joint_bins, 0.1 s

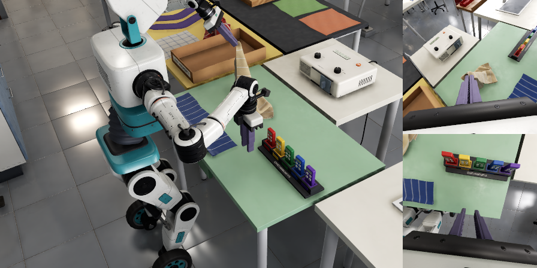R joints 75 97 -68 127 -84 94 -150, 300 -419 942, 0 0 -100, 0 -100 0, 26. L joints 86 42 -68 109 75 -77 23, 548 90 1050, 49 -36 -79, -67 -74 -7, 2. Torso joints 339. Base. Camera -290 -1417 1999, 29 70 -65, 89 -45 -9

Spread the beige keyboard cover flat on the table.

128 128 128 128 128 128 128 52 124 135 126 127 129 129 126 0 128 128 128 128
